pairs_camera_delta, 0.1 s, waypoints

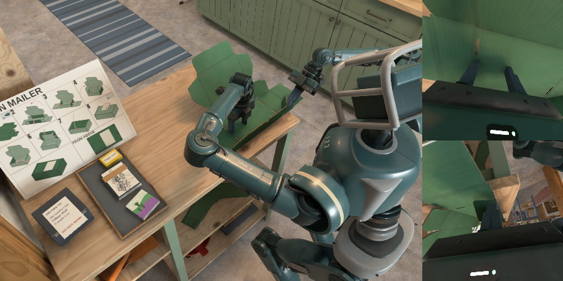R 301 -144 1236, -53 80 27, 64 59 -49, 0. L 101 -56 1202, 1 63 78, 75 -52 41, 57. Base. Camera 1761, -2 -63 -77

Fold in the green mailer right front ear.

R: position x=-35 y=+6 z=-8 rotation rx=+0.4 ry=+0.5 rz=-0.2 grip=+5 | L: position x=+1 y=+5 z=+5 rotation rx=+0.4 ry=+0.3 rz=-0.1 | base forward=+0 left=+0 turn_left=+0.0
